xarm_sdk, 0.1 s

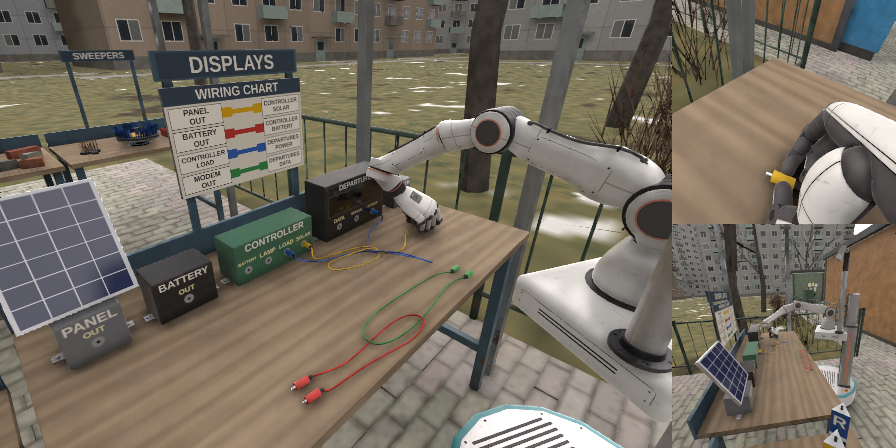R 712 99 -3, 31 -28 -91, -74 -67 -5, 0, tips 24 51 153, 26 82 155, 9 61 100, -14 57 90, -30 57 81. Base. Camera -317 756 594, 85 -27 -44, -30 -95 -1
arm.set_servo_cartesian([712.3, 98.7, -3.0, -176.7, -24.4, -49.4])
arm.set_gripper_position(0)
arm.move_thumb(24.4, 51.5, 153.4)
arm.move_index(25.9, 81.6, 154.9)
arm.move_middle(9.3, 61.5, 100.4)
arm.move_ring(-13.8, 56.9, 90.1)
arm.move_little(-29.9, 56.6, 80.6)
base.move(0.0, 0.0, 0.0)

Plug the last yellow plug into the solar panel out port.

arm.set_servo_cartesian([712.5, 100.0, 5.3, -176.6, -24.4, -49.5])
arm.move_thumb(25.4, 58.6, 150.3)
arm.move_index(26.6, 75.4, 152.4)
arm.move_middle(9.3, 61.6, 95.8)
arm.move_ring(-13.7, 56.9, 86.0)
arm.move_little(-29.0, 57.2, 78.3)
